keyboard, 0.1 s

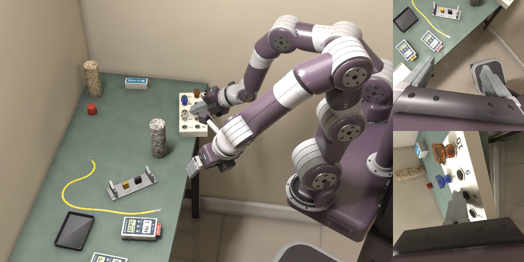R -13 1369 1423, -79 58 20, 56 82 -14, 0. L 26 1112 947, -30 90 32, 86 11 49, 94. Base. Camera 1410, 0 72 69, 100 0 0

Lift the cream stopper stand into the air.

R> d3 r7 w1 i1 j2
